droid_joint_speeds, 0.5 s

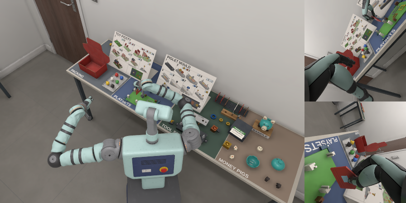R joints 90 26 -48 87 68 -89 36, 639 54 121, 38 -17 -91, 59 80 9, 0, tips 12 33 104, 18 45 105, 4 45 105. L joints -15 80 50 130 94 -66 21, 461 402 169, 39 15 -91, -85 44 -30, 81, tips 13 10 103, 18 -89 104, 3 -90 105. Torso joints 133. Base. Camera -479 71 1420, 60 -7 -80, -8 -100 2

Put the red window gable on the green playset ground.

[0.14, -0.37, -0.07, -0.60, -0.21, 0.29, -0.15, 1.00, 0.000, 0.000, 0.000, 0.000, 0.000, 0.000, 0.000, 0.000, 0.000, 0.00, 0.00, 0.00, 0.00, 0.00, 0.00, 0.01, 0.00, 0.000, 0.000, 0.000, 0.000, 0.000, 0.000, 0.000, 0.000, 0.000, 0.000, 0.000, 0.000, 0.000]
